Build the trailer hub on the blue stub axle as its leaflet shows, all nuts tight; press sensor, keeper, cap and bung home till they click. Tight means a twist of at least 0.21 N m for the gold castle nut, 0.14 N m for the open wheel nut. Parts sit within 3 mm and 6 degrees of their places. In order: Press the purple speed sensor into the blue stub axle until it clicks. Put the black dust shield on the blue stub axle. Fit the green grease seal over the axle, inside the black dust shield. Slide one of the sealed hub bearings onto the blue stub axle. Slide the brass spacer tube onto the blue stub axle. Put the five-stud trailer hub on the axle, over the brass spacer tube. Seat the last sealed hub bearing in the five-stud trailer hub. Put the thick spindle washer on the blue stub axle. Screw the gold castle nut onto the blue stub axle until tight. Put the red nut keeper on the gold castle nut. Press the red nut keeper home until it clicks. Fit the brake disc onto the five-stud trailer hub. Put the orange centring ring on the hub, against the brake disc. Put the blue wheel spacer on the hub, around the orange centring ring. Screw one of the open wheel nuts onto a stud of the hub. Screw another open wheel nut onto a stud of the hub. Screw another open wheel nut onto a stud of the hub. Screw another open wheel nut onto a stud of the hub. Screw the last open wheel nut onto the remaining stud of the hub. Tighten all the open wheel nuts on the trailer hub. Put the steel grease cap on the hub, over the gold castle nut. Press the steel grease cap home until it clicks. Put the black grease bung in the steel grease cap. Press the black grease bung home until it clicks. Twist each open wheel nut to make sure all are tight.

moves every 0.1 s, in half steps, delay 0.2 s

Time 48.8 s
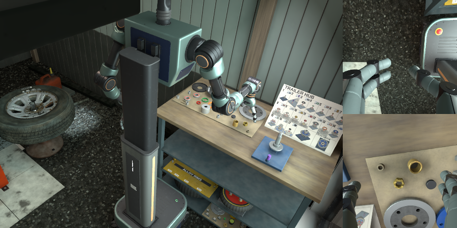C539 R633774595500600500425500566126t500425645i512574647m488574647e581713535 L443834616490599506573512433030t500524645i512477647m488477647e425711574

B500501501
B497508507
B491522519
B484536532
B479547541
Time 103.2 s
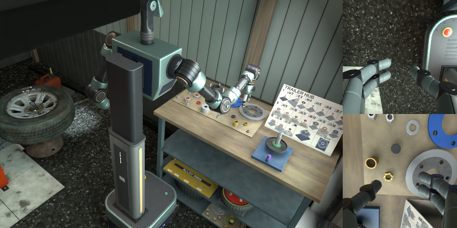C539 R634765619504600504544495590061t500461645i512539647m488538646e580730561 L424865631489599506573512433030t500524645i512477647m488477647e406742588

R424512582498490500500
R424512582498490500500
R422514582498488502500
R429514577498488502500
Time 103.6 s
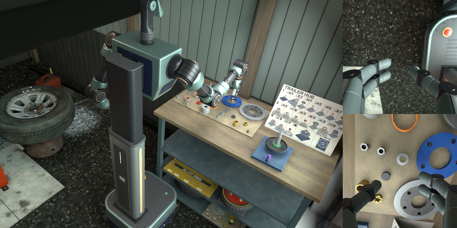C539 R619768637502600502536497593061t500461645i512539647m488539646e569730576 L424865631489599506573512433030t500524645i512477647m488477647e406742588

R443520559498490500500
R462524541498492500500
R481518518
R495506503
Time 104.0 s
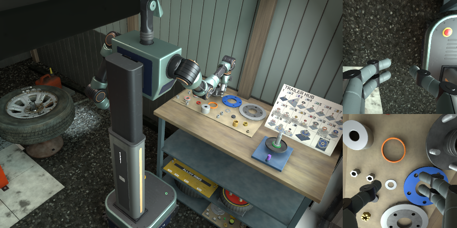C539 R604772653501600500529500596061t500460645i512539647m488539646e560726588 L424865631490599506573512433030t500524645i512477647m488477647e406742588

hold
hold
hold
hold
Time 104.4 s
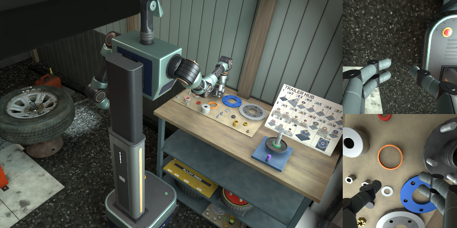C539 R602774656500600500527500596061t500460645i512539647m488539646e558725590 L424865631490599506573512433030t500524645i512477647m488477647e405742588

R502500498
R503500495
hold
hold
hold
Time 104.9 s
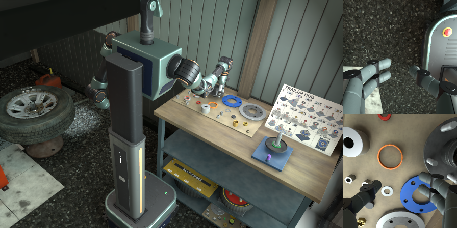C539 R602774656500600500527500596061t500460645i512539647m488539646e559725590 L424865631490599506573512433030t500524645i512477647m488477647e405742588

B497501505
B487506518
B473512536
B460517552
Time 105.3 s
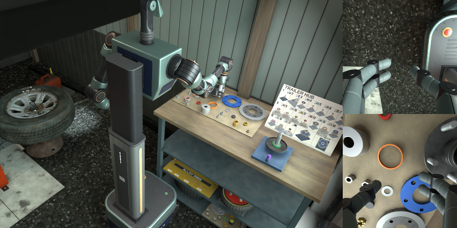C539 R602774656500600500527500596061t500460645i512539647m488539646e558725590 L423865630489599506574512434030t500524645i512477647m488477647e405742588

B453519561
B452519561
B458517555
B470512541
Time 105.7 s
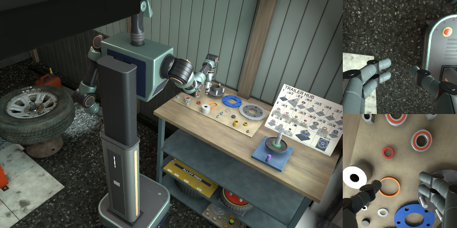C539 R574774664500600500513500599061t500460645i512539647m488539646e540726592 L401865615489599505582512444030t500524645i512477647m488477647e388742570

B484506522
hold
hold
hold
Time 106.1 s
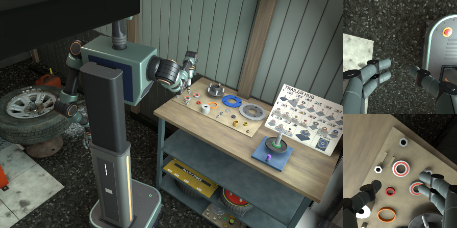C539 R546773667501600500501500600061t500460645i512539647m488539646e523725593 L381865597489599504588512455030t500524645i512477647m488477647e375742552

hold
hold
hold
hold
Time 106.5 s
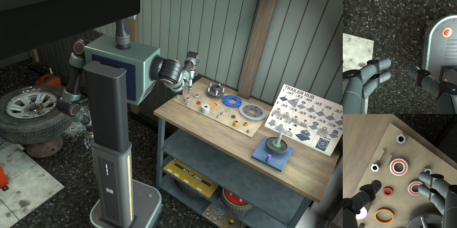C539 R549775669500600500501500600061t500460645i512539647m488539646e523725593 L383865598488599503588512455030t500524645i512477647m488477647e376742552

hold
hold
hold
R499528496500482500500
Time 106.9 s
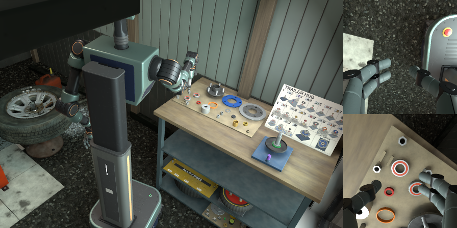C539 R548774668500600500501500600061t500460645i512539647m488539646e523725593 L382865598488599503588512455030t500524645i512477647m488477647e375742552

R499558496500464500500
R499570496500458500500
R502558500502464502500
R502534500500478502500
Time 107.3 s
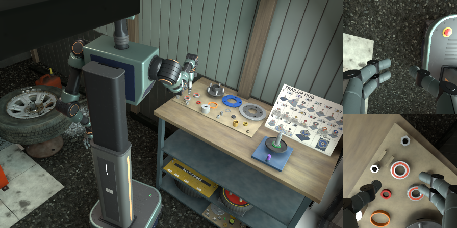C539 R548781668500600500489500599061t500460645i512539647m488539646e523726593 L382865598488599503588512455030t500524645i512477647m488477647e375742552

R502510498500492500500
R500498498
hold
R500500498
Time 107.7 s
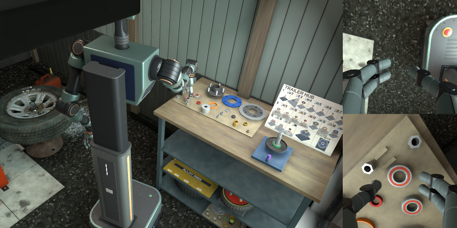C539 R548789668499600500472500596061t500460645i512539647m488539646e524725593 L382865598488599503588512455030t500524645i512477647m488477647e375742552

R501514496
R501530494502500498500
R501538494
R499534496
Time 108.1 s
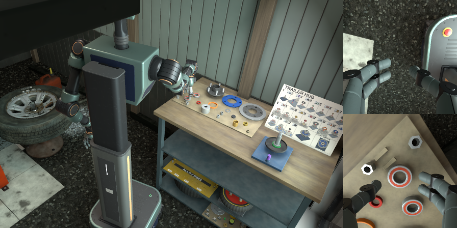C539 R548790668500600500472500596061t500460645i512539647m488539646e524725592 L382865598488599503588512455030t500524645i512477647m488477647e375742552

R500516498
R500504498
hold
hold
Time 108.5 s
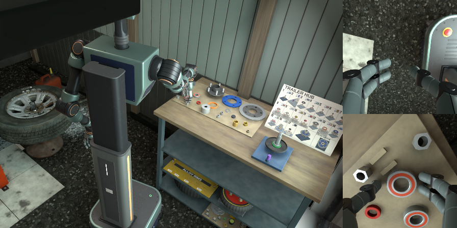C539 R548797667501600500472500596061t500460645i512539647m488539646e524726592 L382865598488599503588512455030t500524645i512477647m488477647e375742552

Rt500508500i500492500m500492500
Rt500512500i500488500m500488500
Rt500512500i500488500m500488500
Rt500512500i500487500m500488500
Rt500503499i500498499m500498499
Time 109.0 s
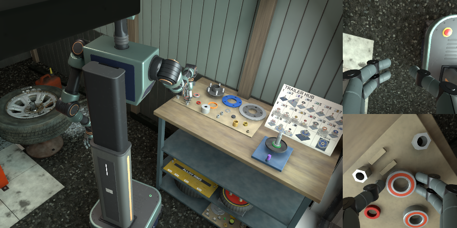C539 R548797668501600500472500596046t500469645i512532647m488531646e524726592 L382865598488599503588512455030t500524645i512477647m488477647e375742552

Rt500509497i500494498m500494498
Rt500515495i500489497m500489497
Rt500516495i500488497m500488497
Rt500517495i500486497m500486497
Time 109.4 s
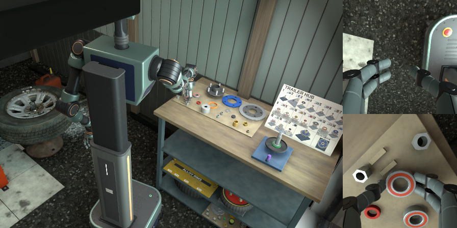C539 R548797667501600500472500596043t500470645i512530647m488530646e524726592 L382865598488599503588512455030t500524645i512477647m488477647e375742552

hold
hold
R505472495500502500500
R516446488
R545438472502508500500
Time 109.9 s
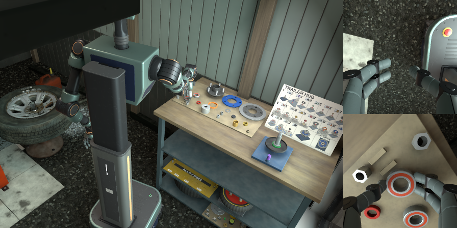C539 R548797667501600500472500596042t500471645i512530647m488530646e524726592 L382865598488599503588512455030t500524645i512477647m488477647e375742552

R572450454500512500500
R587456446500514500500
R589458446500514500500
R587460446500512500500
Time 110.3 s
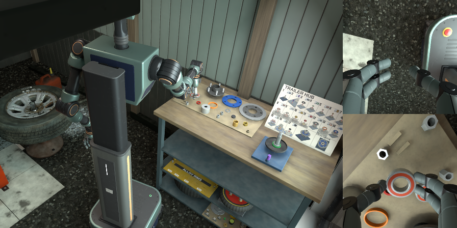C539 R559785661501600501478500598042t500471645i512530647m488530646e528729587 L382865598488599503588512455030t500524645i512477647m488477647e375742552

R589458446500512500500
R585458447500514500500
R585458447500514500500
R587458446498514500500
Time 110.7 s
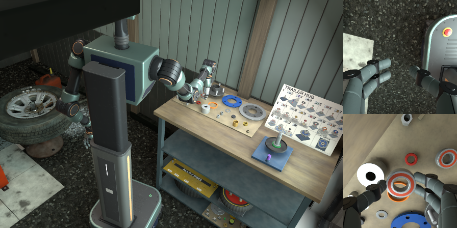C539 R577777650501600501487499599042t500471645i512530647m488530646e540731580 L382865598488599503588512455030t500524645i512477647m488477647e375742552

R587458448498514500500
R585458449500514500500
R585458447500514500500
R585458447500512500500
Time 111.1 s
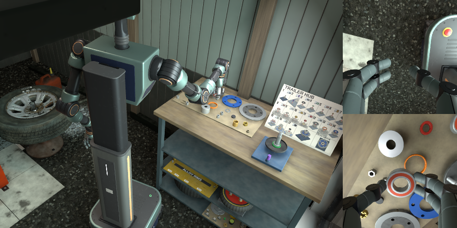C539 R596769639501600500498500600042t500471645i512530647m488530646e553727573 L382865598488599503588512455030t500524645i512477647m488477647e375742552

R585458447500512500500
R585458447500514500500
R585458449500514500500
R570464456500512498500
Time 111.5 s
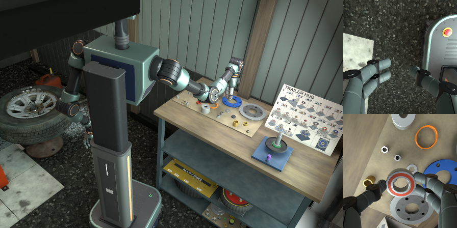C539 R614761628500600500507500600042t500471645i512530647m488530646e565720567 L382865598488599503588512455030t500524645i512477647m488477647e375742552

R552472466500508498500
R527482482
hold
R498496498
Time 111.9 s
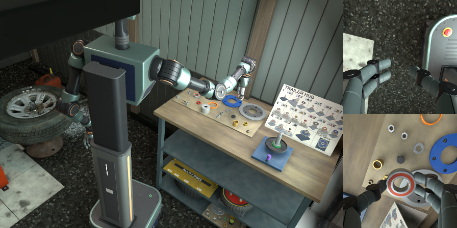C539 R628755619500600500515500599042t500471645i512530647m488530646e573712564 L382865598488599503588512455030t500524645i512477647m488477647e375742552

hold
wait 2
R496496499
R494496499
hold
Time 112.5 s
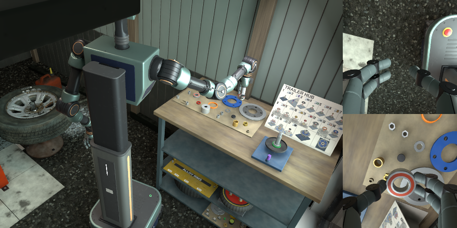C539 R628754619501600500515500599042t500471645i512530647m488530646e573711563 L382865598488599503588512455030t500524645i512477647m488477647e375742552

R496496499
hold
R498496498
B499496497
B497486487
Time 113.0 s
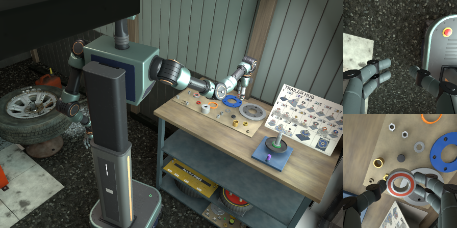C539 R628754619501600500514500599042t500471645i512530647m488530646e573712563 L382865598488599503588512455030t500524645i512477647m488477647e375742552

B494470473
B491456459
B489447451
B487443447
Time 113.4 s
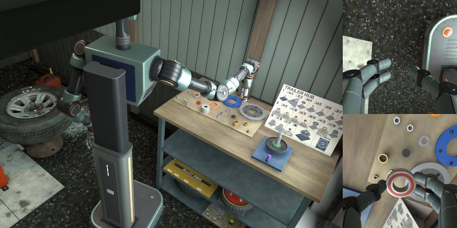C539 R633753611502600499518500598042t500471645i512530647m488530646e579712555 L388866598489599503587511451030t500524645i512477647m488477647e381742551

B487443447
B489451455
B492463465
B495477477
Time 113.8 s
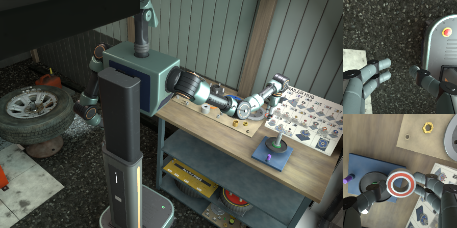C539 R663755566500600500533500595042t500471645i512530647m488530646e598712521 L418864591489599506578512439030t500524645i512477647m488477647e402742547

hold
hold
hold
R498496498500502500500
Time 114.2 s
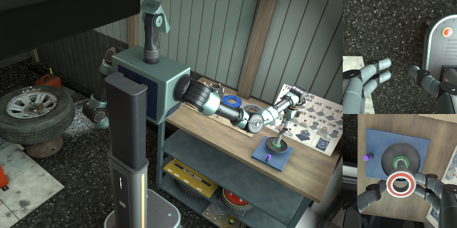C539 R674754543500600500540500592042t500471645i512530647m488530646e606712504 L431864586489599507573512433030t500524645i512477647m488477647e412742544

hold
hold
hold
hold
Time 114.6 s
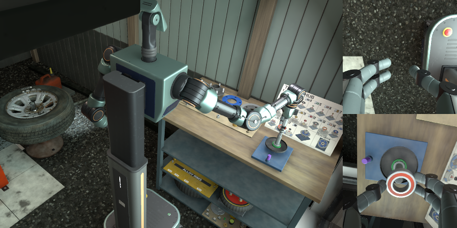C539 R672754545500600500540500592042t500471645i512530647m488530646e605712505 L429865587490599506574512433030t500524645i512477647m488477647e411742545

hold
hold
R495504497500508500500
R495512495500516500500
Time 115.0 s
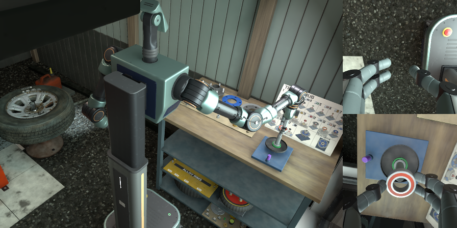C539 R673754545500600500540500592042t500471645i512530647m488530646e606712504 L430865587489599506574512433030t500524645i512477647m488477647e412742544

R497510497500512500500
R498502498
hold
R496496499500500500500
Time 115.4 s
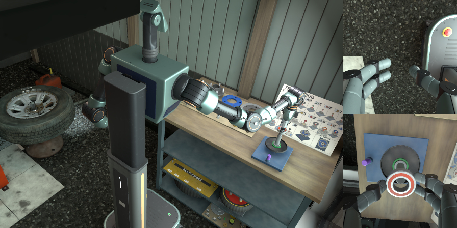C539 R672756544500600500547500588042t500471645i512530647m488530646e605712504 L430865587489599506574512433030t500524645i512477647m488477647e412742544

R496500499
R498518498
R498536498502500498500
R498540498
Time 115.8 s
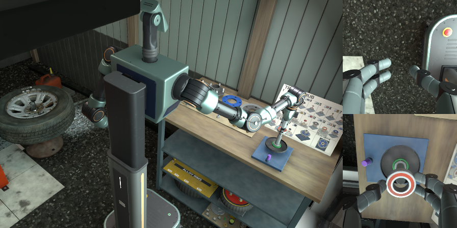C539 R672757544500600500547500588042t500471645i512530647m488530646e605712504 L430865587489599506574512433030t500524645i512477647m488477647e412742544

R498536498
R496534499
R496536501
R496544501
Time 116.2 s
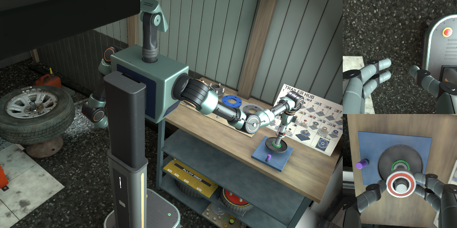C539 R672765544501600500547499588042t500471645i512530647m488530646e604715504 L430865587489599506574512433030t500524645i512477647m488477647e412742544

R496552499
R496550499
R496542499500500498500
R496520499
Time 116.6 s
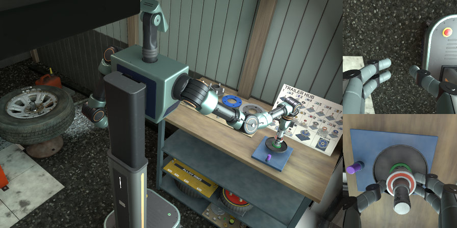C539 R672774544501600501547499588042t500471645i512530647m488530646e602717505 L430865587489599506574512433030t500524645i512477647m488477647e412742544

R496506499
hold
hold
Rt500508498i500493498m500493498
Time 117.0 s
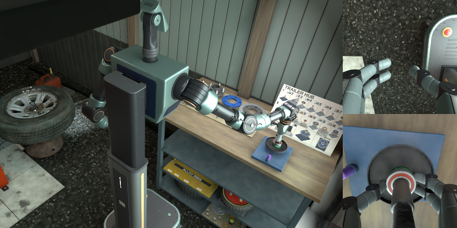C539 R672781544502600500547499588042t500471645i512530647m488530646e601718506 L430865587489599506574512433030t500524645i512477647m488477647e412742544

Rt500499500i500499500m500499500
Rt500498500i500501500m500501500
Rt500498500i500503500m500503500
Rt500497500i500504500m500504500
Rt500493500i500506500m500507500
Rm500505500
Rm500503500
hold
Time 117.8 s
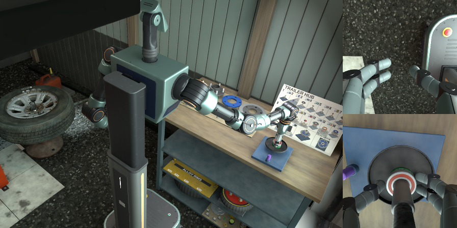C539 R672781544502600500547499588052t500466645i512535647m488535647e601718506 L430865587489599506574512433030t500524645i512477647m488477647e412742544

hold
R498480500
R498448500
R500416498
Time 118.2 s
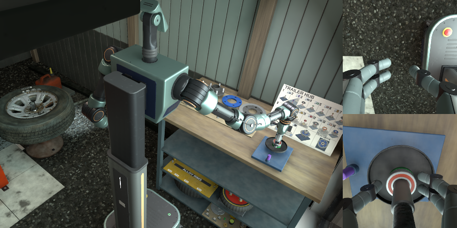C539 R672780544502600500547499588059t500462645i512537647m488538647e601718506 L430865587489599506574512433030t500524645i512477647m488477647e412742544

R498396498
R493388504
R485396514
R468432533500496502500
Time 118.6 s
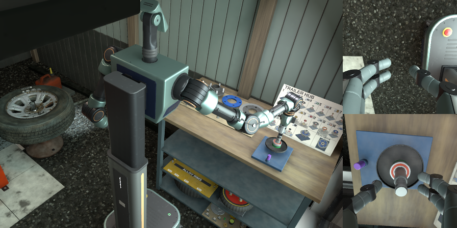C539 R672763544502600500547499588059t500462645i512537647m488538647e603716503 L430865587489599506574512433030t500524645i512477647m488477647e412742544

R447488557500488502500
R434534572500484502500
R429548577498484500500
R429550577500486500500
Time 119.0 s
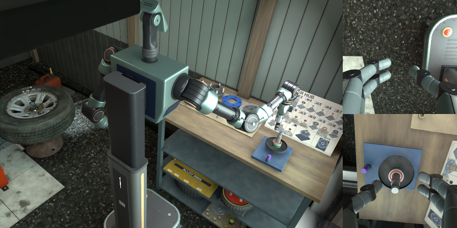C539 R664754553501600501542499591059t500462645i512537647m488538647e603715506 L430865587489599506574512433030t500524645i512477647m488477647e412742544

R429550577500486500500
R430548574500486502500
R431548576500486502500
R431550576500486500500
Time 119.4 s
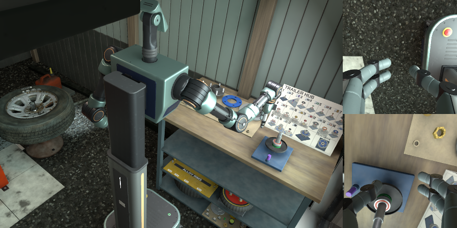C539 R650764569501600500532499595059t500462645i512537647m488538647e594723515 L430865587489599506574512433030t500524645i512477647m488477647e412742544

R430550574500486500500
R430548574500484500500
R432548574500484500500
R439542567500488500500
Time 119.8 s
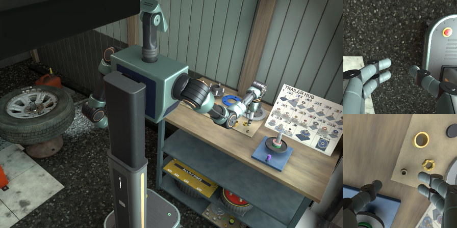C539 R636775586500600500522500597059t500462645i512537647m488538647e584728527 L430865587489599506574512433030t500524645i512477647m488477647e412742544

R447536557500490500500
R465522538502492500500
R485510516
hold
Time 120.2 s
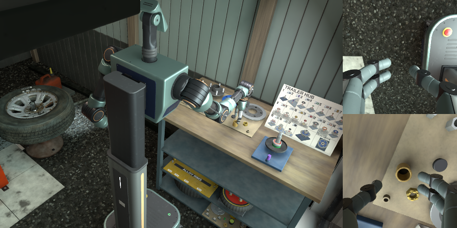C539 R624784600500600499513501599059t500462645i512537647m488538647e575727537 L430865587490599506574512433030t500524645i512477647m488477647e412742544

hold
hold
hold
hold
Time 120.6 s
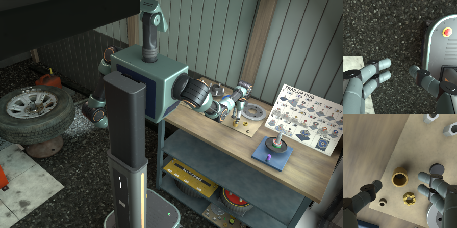C539 R623785601500600500512500599059t500462645i512537647m488538647e574727538 L430865587490599506574512433030t500524645i512477647m488477647e412742544

R502498498
hold
hold
hold
R501516496t500505501i500495500m500495500
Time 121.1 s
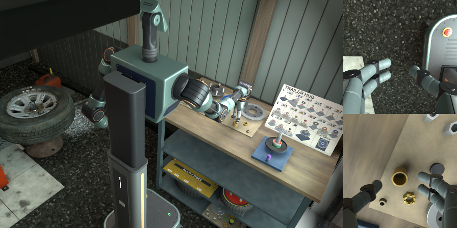C539 R624785601500600500513500599059t500462645i512537647m488538647e574727538 L430865587490599506574512433030t500524645i512477647m488477647e412742544

R505534493
R503542493t500505500i500495500m500495500
R501534496i500498500m500498500
R500520498500500500500t500508498i500494499m500494499
